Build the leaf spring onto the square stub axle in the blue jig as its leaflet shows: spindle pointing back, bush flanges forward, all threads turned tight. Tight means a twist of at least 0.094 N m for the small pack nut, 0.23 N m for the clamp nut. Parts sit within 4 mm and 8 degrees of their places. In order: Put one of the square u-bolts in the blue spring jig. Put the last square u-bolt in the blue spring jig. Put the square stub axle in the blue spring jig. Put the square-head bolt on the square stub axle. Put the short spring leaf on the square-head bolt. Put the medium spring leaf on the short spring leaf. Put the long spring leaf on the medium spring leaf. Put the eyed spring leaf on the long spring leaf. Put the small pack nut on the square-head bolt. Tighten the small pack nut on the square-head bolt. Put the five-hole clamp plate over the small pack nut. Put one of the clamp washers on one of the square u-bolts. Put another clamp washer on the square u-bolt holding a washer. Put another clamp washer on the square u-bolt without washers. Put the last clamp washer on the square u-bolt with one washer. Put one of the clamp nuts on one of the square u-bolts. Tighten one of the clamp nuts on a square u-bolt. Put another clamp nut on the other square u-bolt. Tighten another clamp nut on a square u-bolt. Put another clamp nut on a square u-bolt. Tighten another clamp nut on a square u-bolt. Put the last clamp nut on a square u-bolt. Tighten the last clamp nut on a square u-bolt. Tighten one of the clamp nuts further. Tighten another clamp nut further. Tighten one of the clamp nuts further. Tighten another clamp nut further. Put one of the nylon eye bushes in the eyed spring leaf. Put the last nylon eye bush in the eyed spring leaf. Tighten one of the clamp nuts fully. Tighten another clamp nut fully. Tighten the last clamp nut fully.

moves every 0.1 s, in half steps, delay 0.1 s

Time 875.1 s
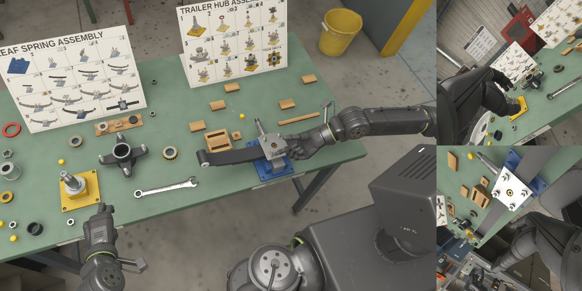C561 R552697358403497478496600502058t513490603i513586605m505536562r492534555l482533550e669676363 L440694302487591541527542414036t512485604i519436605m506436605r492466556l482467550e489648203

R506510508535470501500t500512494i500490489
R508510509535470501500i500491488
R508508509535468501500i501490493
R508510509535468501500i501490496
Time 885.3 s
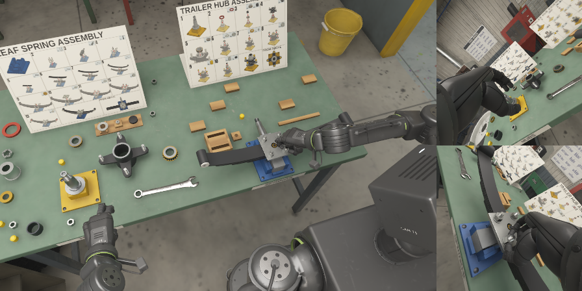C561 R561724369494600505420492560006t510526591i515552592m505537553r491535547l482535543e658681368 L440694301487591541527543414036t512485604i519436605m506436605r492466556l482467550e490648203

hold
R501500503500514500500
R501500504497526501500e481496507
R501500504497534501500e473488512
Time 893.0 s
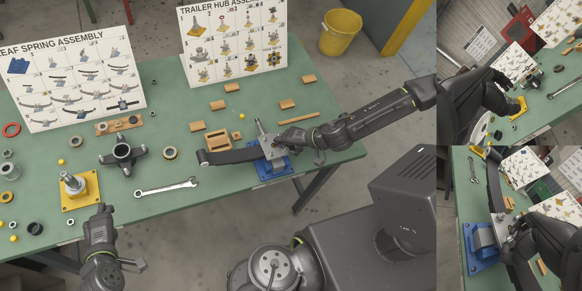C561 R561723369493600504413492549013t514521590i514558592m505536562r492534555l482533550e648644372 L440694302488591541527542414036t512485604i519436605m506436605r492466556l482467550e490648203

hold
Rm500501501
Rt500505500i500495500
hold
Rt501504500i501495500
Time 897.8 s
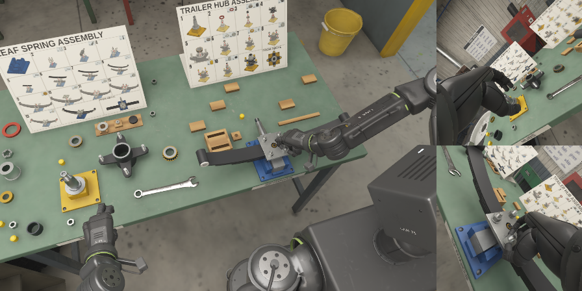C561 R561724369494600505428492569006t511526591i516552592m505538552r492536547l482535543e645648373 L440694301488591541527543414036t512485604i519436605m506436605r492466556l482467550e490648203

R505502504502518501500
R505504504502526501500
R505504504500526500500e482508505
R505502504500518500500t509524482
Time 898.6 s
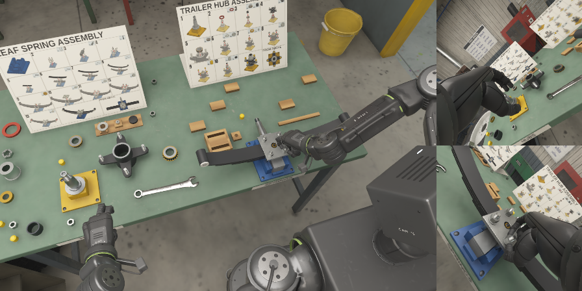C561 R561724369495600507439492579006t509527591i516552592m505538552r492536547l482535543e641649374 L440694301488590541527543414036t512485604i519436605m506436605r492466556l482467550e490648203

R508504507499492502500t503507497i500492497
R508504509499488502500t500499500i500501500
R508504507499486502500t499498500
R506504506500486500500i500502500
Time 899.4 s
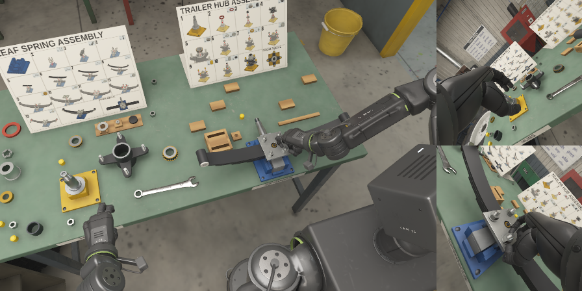C561 R562724370494600505430492571012t509523590i516557592m505538553r492535547l482535543e645649373 L440694302488591541527542414036t512485604i519436605m506436605r492466556l482467550e490648203

R503498499t506496501i499500500m500500505r500499504l501499505
R503490499t505497501m500500505l500500503e496486499
R503482499t504498501r500500502e497480497
R503474499t501500500m500499504r500500502l500500501e506478495
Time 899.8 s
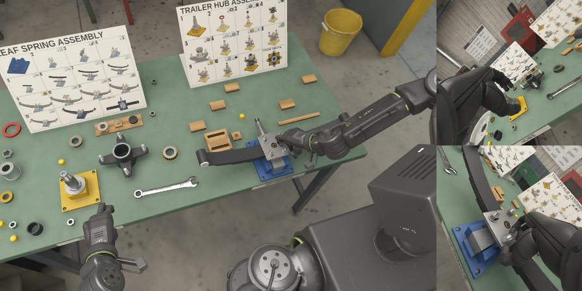C561 R562724370494600505430492571016t515519590i515558592m505537559r492534552l482534548e645648373 L440694302488591541527542414036t512485604i519436605m506436605r492466556l482467550e490648203

R503472499t499502500e504480495
R503478499r500500503l501499502
R503486499r500500502l500500501
Rt499501500l500500501
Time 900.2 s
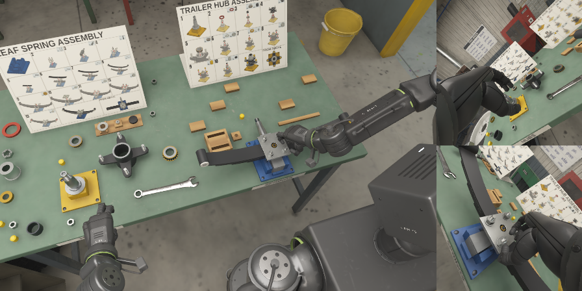C561 R562720370494600505430492571014t515520591i514558592m505536563r492534555l482533549e646644372 L440694302488591541527543414036t512485604i519436605m506436605r492466556l482467550e490648203

hold
R503498499l500499500
hold
R503498499
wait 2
R501508498500486500500
R499518496500470500500
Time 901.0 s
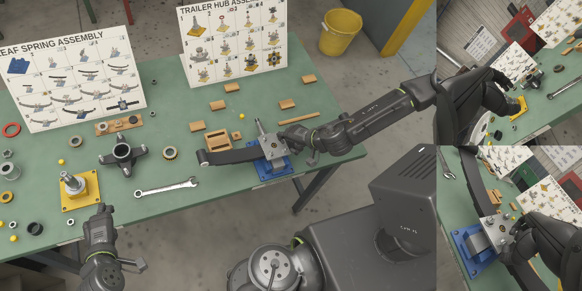C561 R562719370494600505430492571013t514521591i514558592m505536563r492534555l482532550e646644372 L440694302488591541527542414036t512485604i519436605m506436605r492466556l482467550e489648203

R500524494500462500500
R502524494500462500500
R501516496500474500500
hold
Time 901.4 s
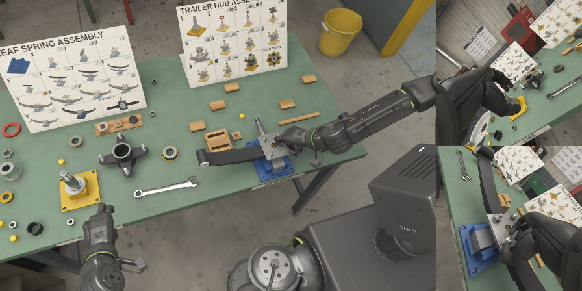C561 R561723369494600504417492556013t514521591i514558592m505536563r492534555l482532550e648645372 L440694302488591541527542414036t512485604i519436605m506436605r492466556l482467550e490648203

hold
hold
hold
Rt500505500i500495500
hold
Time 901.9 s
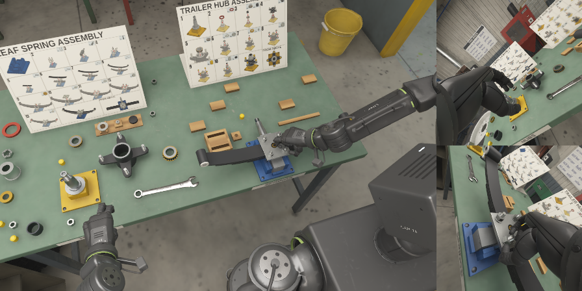C561 R561724369493600504414492551013t514521591i514558592m505536562r492534555l482532550e649645372 L440694302488591541527542414036t512485604i519436605m506436605r492466556l482467550e490648203

Ri501495500
Ri501494500
Ri501494500
Rt501501498i501495497
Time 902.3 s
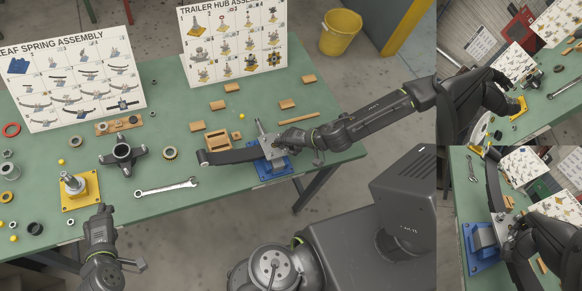C561 R561724369493600504414492551006t514525591i515553592m505536562r492534555l482532550e649645372 L440694302488591541527542414036t512485604i519436605m506436605r492466556l482467550e490648203

Rt502512493i503487491m500500498r500500498l501501499
Rt503521487i505480484m500500497l501500498
R503500497t503524486i503478483r500500497
Rt504525485i500477483m500500497l501500498
Ri503476481m500500497r500500498l501500498
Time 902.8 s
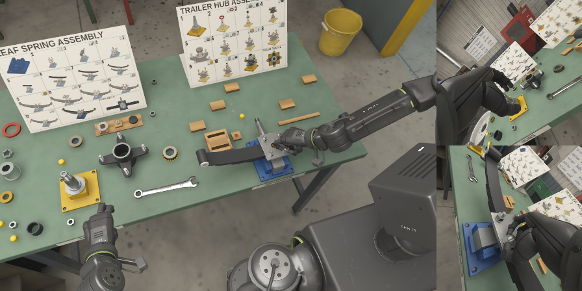C561 R561724369493600504414492551005t514526590i519551591m505536560r492534554l482533549e648645372 L440694302488591541527542414036t512485604i519436605m506436605r492466556l482467550e490648203

Rt506523485i505477482r500500498
Rt506524484m500500497r500500498l500500498
Ri505476480r500500498l500500498
Rt507525483m500500498r499500498
Rm500500498r499500498l500501498
hold
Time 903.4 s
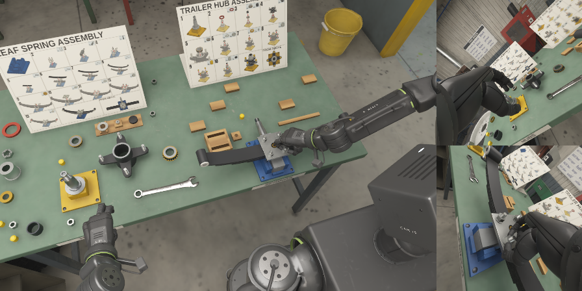C561 R561724369493600504414492551004t512527590i516551592m505536555r492533550l483533545e648645372 L440694302488591541527543414036t512485604i519436605m506436605r492466556l482467550e489648203

hold
Rm500501499r500501499l500501499
hold
hold
hold
Rr500501499
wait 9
R506502502500510500500
R506504502500520500500
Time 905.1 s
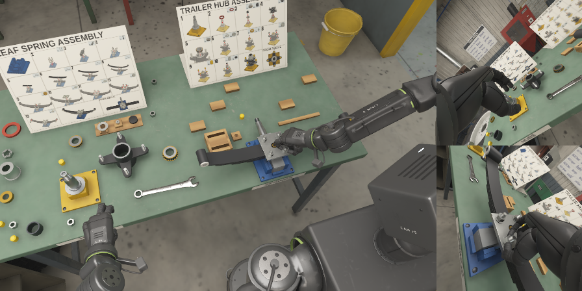C561 R561724369493600504414492551005t512527590i516551592m505537553r492535547l482535543e648645372 L440694302488591541527543414036t512485604i519436605m506436605r492466556l482467550e489648203

R506504502502526501500
R506504502502528501500e484512505
R506504502499528502500
R506504502500526500500t509524483r500501500l500501500
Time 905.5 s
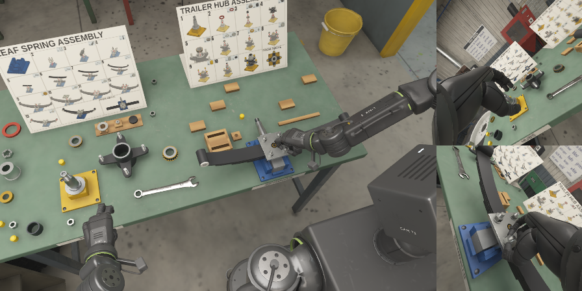C561 R561724369494600505421492561005t512527590i516552592m505537553r492535547l482535543e647647373 L440694301488591541527543414036t512485604i519436605m506436605r492466556l482467550e490648203

R506504502500520500500
hold
hold
hold
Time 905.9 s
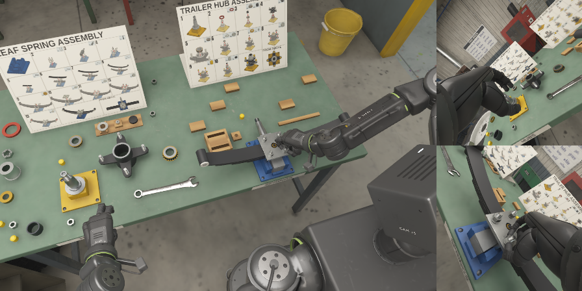C561 R561724369494600506428492569005t511527590i516552592m505537553r492536547l482535543e645648373 L440694301488591541527543414036t512485604i519436605m506436605r492466556l482467550e490648203

R507504504500498500500t508520489i503480486
R507506504500494500500t503507497i501492496
R507506504500490500500t500499500i500501500
R508506502500488500500
R506504502500486500500t499497500i499502500
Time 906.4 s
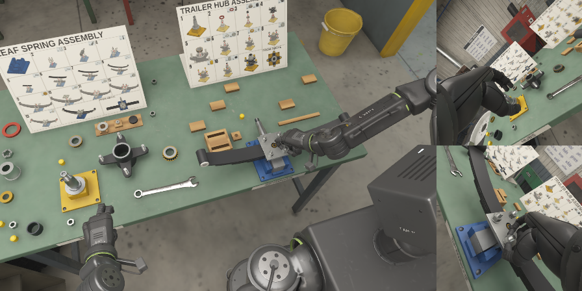C561 R561724369494600505426492567005t512527590i517552592m505537553r492536547l482535543e646648373 L440694301488590541527543414036t512485604i519436605m506436605r492466556l482467550e490648203

R506502502500488500500t499496501i499503501
R504502501t499493502i499506501m500500501r500499501l500499501
Rt501496501i498506501m500499505r500499504l500500502
Rt502498500i498506501m500498506r500499503l500499503
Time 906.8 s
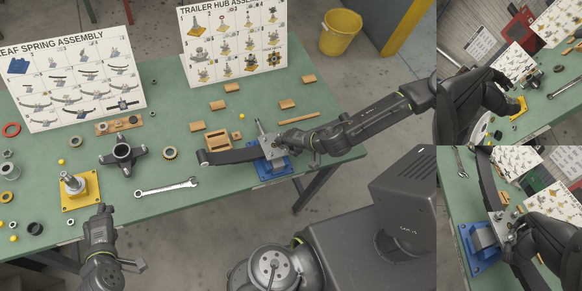C561 R561724369494600505421492561010t511523590i516554591m505537553r492536547l482535543e648648373 L440694302488591541527542414036t512485604i519436605m506436605r492466556l482467550e489648203

Rt503500500i499502500m500499506r500499506l501498505
R503492499t503500500i500499499m500500505
R503482499t503500500r500499504l500500502
R503474499l500500501e504476495
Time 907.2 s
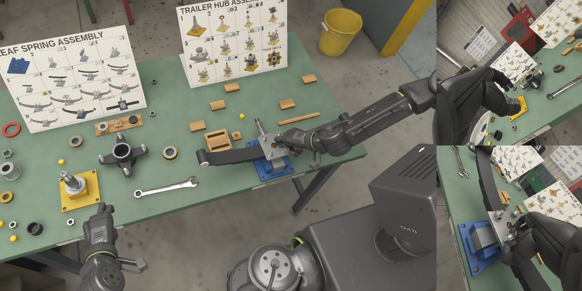C561 R562724369494600505421493561014t513521590i514560592m505536559r492534552l482534547e648647373 L440694302488591541527542414036t512485604i519436605m506436605r492466556l482467550e489648203

R503472499t500500501l500500501e502474494
R503478499t499500500e504480495
R503486499e503488497
Rl500500501e501494498
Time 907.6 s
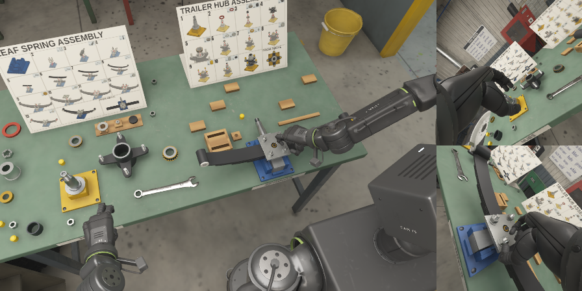C561 R562720369494600505421492561013t515521591i515558591m505536562r492534555l482533549e648644372 L440694302488591541527543414036t512485604i519436605m506436605r492466556l482467550e490648203

R503496499
hold
hold
R497482510499504502500
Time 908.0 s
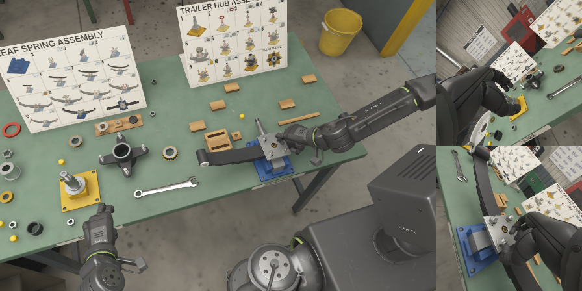C561 R562719369494600505421492561013t514521590i515558591m505536562r492534555l482533550e648643371 L440694302488591541527542414036t512485604i519436605m506436605r492466556l482467550e490648203

R492468525499510502500
R484470550500518500500
R477484566500520500500
R478504562502518501500e473500506
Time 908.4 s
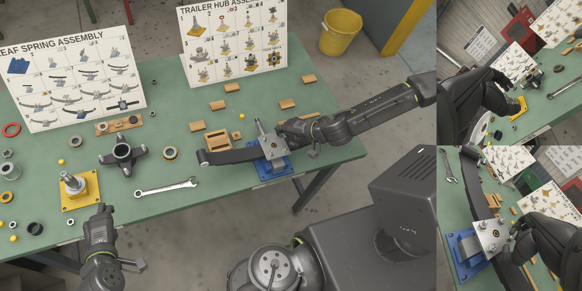C561 R560715375494600505426492566013t514521590i515558591m505536562r492534555l482533550e648640371 L440694302487591541527543414036t512485604i519436605m506436605r492466556l482467550e490648203

R486518546502514501500
R495520523502510501500
R500514508
R502506501
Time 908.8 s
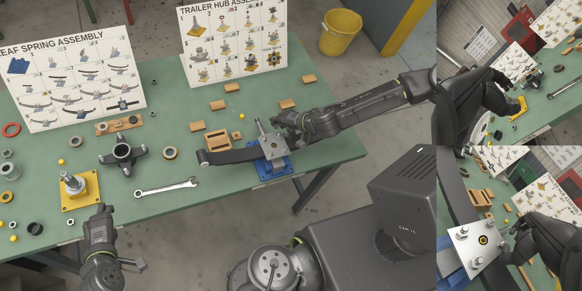C561 R557718383495600505431492572013t514521590i515558591m505536562r492534555l482533550e643641372 L440694302488591541527542414036t512485604i519436605m506436605r492466556l482467550e490648203

hold
hold
R503500499
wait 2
R503512499500502500500
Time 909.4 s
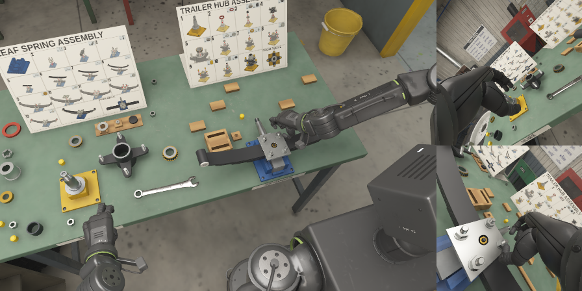C561 R557718383494600506432492572013t514521590i515558591m505536562r492534555l482533550e643642372 L440694302488591541527542414036t512485604i519436605m506436605r492466556l482467550e490648203

R503526499
R503532499
R503528499500502500500
hold
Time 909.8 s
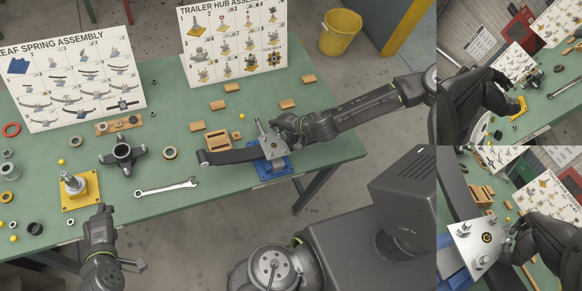C561 R557723383495600506432492573013t514521590i515558591m505536562r492534555l482533550e642645373 L440694302488591541527542414036t512485604i519436605m506436605r492466556l482467550e490648203

hold
R503502497m500500501
Rt500503500i500498500
Rt500505500i500495500
hold
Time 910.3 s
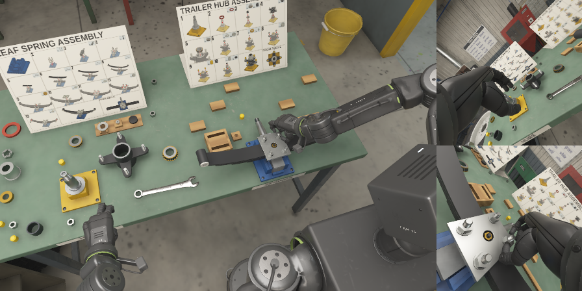C561 R557724383495600506433492574012t514522590i515557591m505536561r492534555l482533550e642647373 L440694302488591541527542414036t512485604i519436605m506436605r492466556l482467550e490648203

Ri500495500
Ri501495500
Rt500496500i500497500
Rt501507496i502492495m500501500r500500499l500500499
Rt502517491i503483489m500500498r500500498l500500498
Rt503524486i505478483m500500497r500500497l501500498
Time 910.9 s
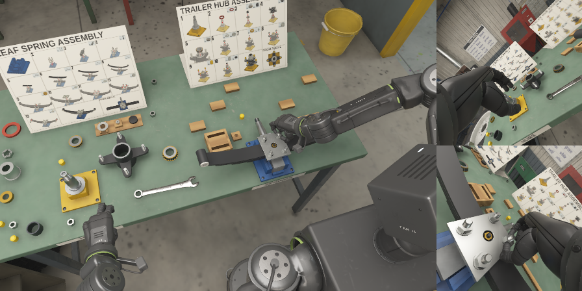C561 R557724383495600506433492574007t514525590i515552592m505536561r492534555l482533550e642647373 L440694302488591541527542414036t512485604i519436605m506436605r492466556l482467550e490648203

Rl501500498
Rt503524485i504476482m500500497r500500498l501500498
Rt504524485i505476482m500500497r500500498
Rr500500498l500500498
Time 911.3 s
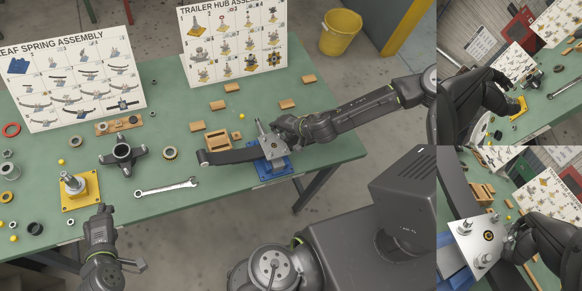C561 R557724383495600506433492574005t514527590i516552592m505536558r492533552l483533547e642647373 L440694302488591541527543414036t512485604i519436605m506436605r492466556l482467550e490648203

Rm500500497r500500498l500500498
hold
Ri506475481r500501498l500500498
hold
Rm500501499l500501499
hold
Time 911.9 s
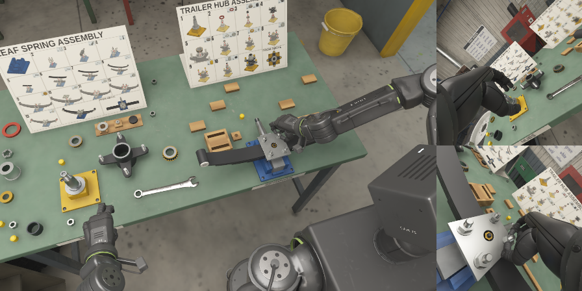C561 R557724383495600506433492574005t514527590i515552592m505537553r492534548l482534544e642647373 L440694302488591541527542414036t512485604i519436605m506436605r492466556l482467550e490648203

Rr499501499l500501499
hold
hold
hold
hold
Rr500501499l500501500
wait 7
R501504498499510502500
R500504500499520502500
R500504500499526502500
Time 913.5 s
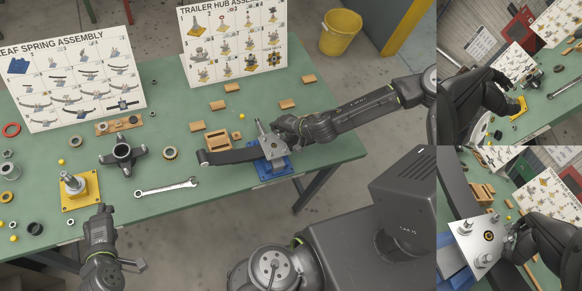C561 R557724383495600506434492574005t513527590i515552592m505538553r491536547l482535543e642647373 L440694302488591541527543414036t512485604i519436605m506436605r492466556l482467550e490648203

R502504501500526500500e478506504
R502504501500526500500
R502504501500526500500
R504504501500520500500
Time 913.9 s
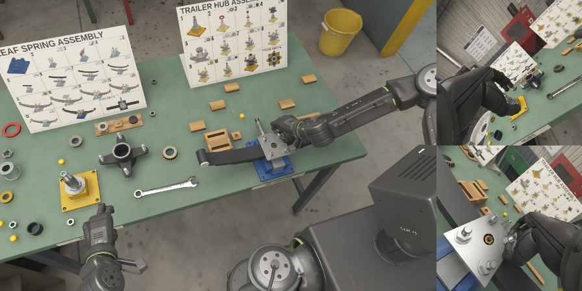C561 R557724383495600506446492583005t511527590i515552592m505538553r491536547l482535543e639648374 L440694301488590541527543414036t512485604i519436605m506436605r492466556l482467550e490648203

hold
R504504501
Rt509524484
hold
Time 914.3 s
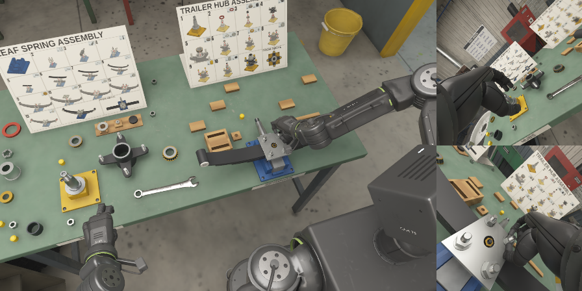C561 R557724383496600506452492588005t510527590i515552592m505538553r491536547l482535543e637648374 L440694301488590541527543414036t512485604i519436605m506436605r492466556l482467550e490648203

R504506501500504500500
R506506502500514500500
R506508502501522498500
R506508502501522498500
hold
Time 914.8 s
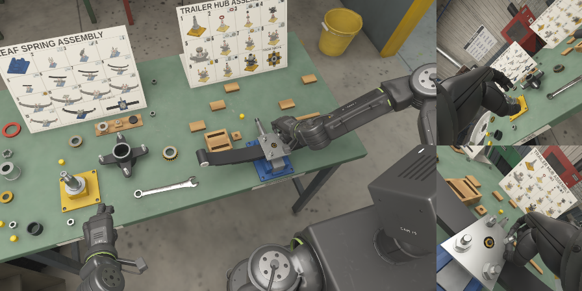C561 R557724383496600507457492590005t510527590i516552592m505538553r491536547l482535543e636649374 L440694301488590541527543414036t512485604i519436605m506436605r492466556l482467550e490648203

hold
hold
Rt511524483i505476481
R507508504500502500500t509519489i503480487
R507508504500496500500t504507497i501492497
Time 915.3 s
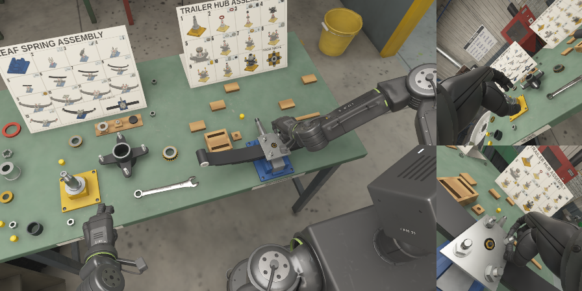C561 R557724383497600507461492592005t509527590i516552592m505538553r491536547l482535543e634649375 L440694301488590541527543414036t512485604i519436605m506436605r492466556l482467550e490648203

R509510505500492500500t500499500i500501500
R507510504500488500500t499499500i499502500e511496499
R506508502500486500500t498498500i499503500
R504506501500486500500t498497501i499503501
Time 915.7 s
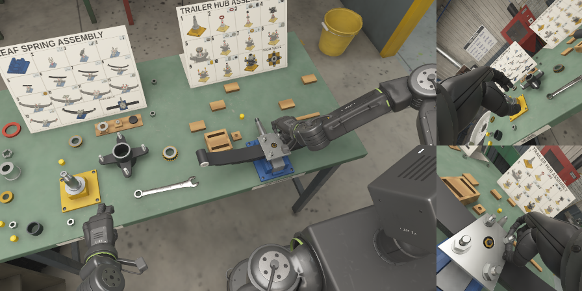C561 R557724383496600507457492590006t510526589i516553591m505538553r491536547l482535543e636649374 L440694301488590541527543414036t512485604i519436605m506436605r492466556l482467550e490648203

R504504501500488500500t499494502i499505501m500500501r500499501l500499501
Rt502493502i499505501m500499505r500498503l500500502
R504504501500496500500t504493503i499503500m500498506r500499505l500499503
Rt505496502m500499506l501498505
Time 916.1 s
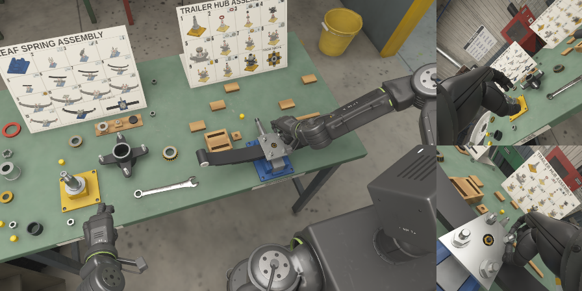C561 R557725383496600507451492587011t510523589i515557592m505537554r491535548l481535544e637649374 L440694302488591541527542414036t512485604i519436605m506436605r492466556l482467550e490648203

R503500497t505497502m500500505r500500502
R503494497t505497502r500500502l500500502
R503484499i500499500l500500501
R503476499r500500502l500500502
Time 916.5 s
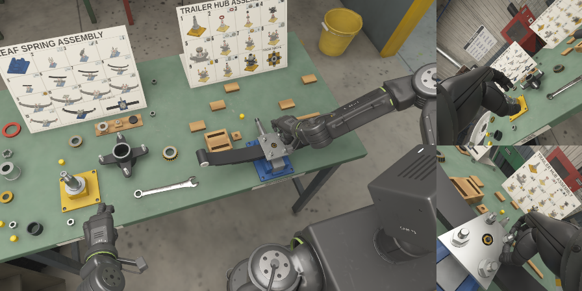C561 R557724383496600507450492586014t514521590i514558592m505536561r491534552l482533548e638648374 L440694302488591541527542414036t512485604i519436605m506436605r492466556l482467550e490648203

R503472499t499501500l500500501
R503478499r500500502
R503486499t498502499l501500501
R503492499
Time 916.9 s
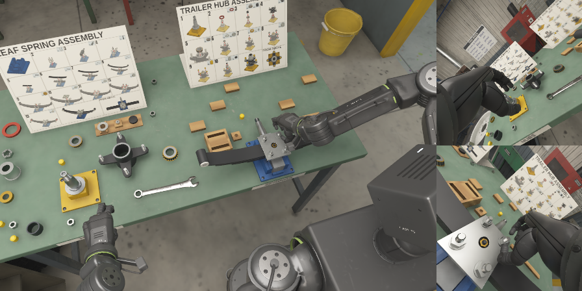C561 R557720383496600507450492586014t516520591i514558592m505536562r491534554l482533549e639646374 L440694302488591541527542414036t512485604i519436605m506436605r492466556l482467550e490648203

hold
hold
Rr500499500
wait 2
R491482495500496500500
